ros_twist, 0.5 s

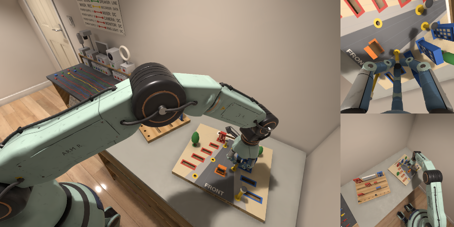R 532 -379 95, 3 -1 -100, 61 -79 2, 10, tips 0 -13 145, 12 7 146, -11 6 146. Base. Camera 98 -377 683, 57 47 -67, 62 -79 -3

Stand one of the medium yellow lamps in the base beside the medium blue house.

twist: {linear: {x: 0.000, y: 0.000, z: -0.015}, angular: {x: 0.00, y: 0.00, z: 0.00}}
gripper: {position: 0.000}
thumb: {thumb_x: 0.000, thumb_y: 0.000, thumb_z: 0.000}
index: {index_x: 0.000, index_y: 0.000, index_z: 0.000}
middle: {middle_x: 0.000, middle_y: 0.000, middle_z: 0.000}
cmd_vel: {linear: {x: 0.000, y: 0.000}, angular: {z: 0.000}}
